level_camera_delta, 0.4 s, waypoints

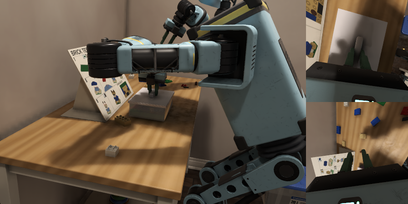R 75 126 1387, -43 89 18, 90 40 17, 29. L 23 308 1067, 9 90 43, 97 0 -22, 17. Base. Camera 395, 2 32 95, 100 -7 0

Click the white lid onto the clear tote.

R500500500 L500500500499500500519
